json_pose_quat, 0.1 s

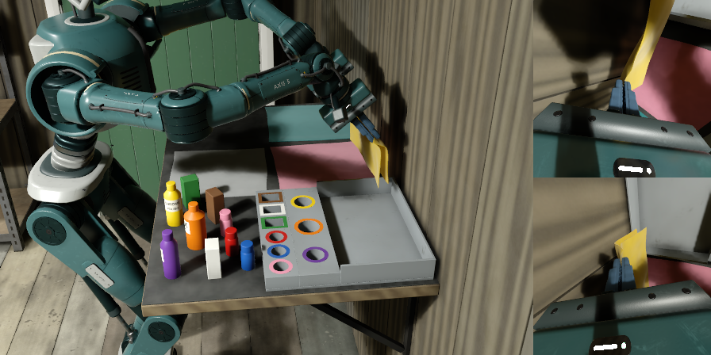R 678 -152 1011, 60 14 -79, -77 -17 -62, 2. L 640 31 1014, 60 13 -79, -77 -18 -62, 2. Base. Camera 553 -1375 1608, -8 86 -50, 100 7 -3
{"right": {"position": [0.678, -0.152, 1.011], "rotation": [0.259, -0.739, 0.589, -0.201], "gripper": 0.002}, "left": {"position": [0.640, 0.031, 1.014], "rotation": [0.254, -0.741, 0.587, -0.206], "gripper": 0.002}, "base": [0.000, 0.000, 0.000]}

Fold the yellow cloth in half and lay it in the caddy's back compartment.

{"right": {"position": [0.678, -0.151, 1.011], "rotation": [0.258, -0.738, 0.589, -0.202], "gripper": 0.000}, "left": {"position": [0.640, 0.032, 1.014], "rotation": [0.253, -0.741, 0.587, -0.207], "gripper": 0.000}, "base": [0.001, -0.004, -0.004]}
